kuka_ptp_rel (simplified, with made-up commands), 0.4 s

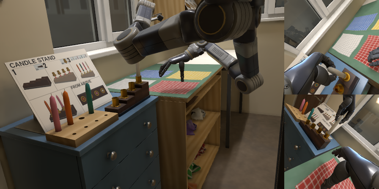R joints 91 24 -55 108 64 -83 -46, 437 -331 841, 27 14 -95, 84 45 31, 96, tips 15 -12 123, 21 106 124, 4 106 125, -13 107 122, -28 104 102. L joints -16 80 -58 62 39 -83 41, 553 -181 977, 2 -2 -100, -91 42 -2, 13, tips 15 -32 124, 23 -60 126, 7 -58 125, -10 -43 56, -22 -42 51. Torso joints 500. Base. Camera -28 791 1121, 48 -83 -29, -87 -48 -8

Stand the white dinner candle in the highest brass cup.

R: PTP_REL {A1 -0.06, A2 0.09, A3 0.03, A4 0.01, A5 0.03, A6 0.00, A7 0.10}
L: PTP_REL {A1 0.41, A2 0.04, A3 -1.24, A4 0.10, A5 0.71, A6 0.74, A7 0.58}
L: GRIP(0.5)
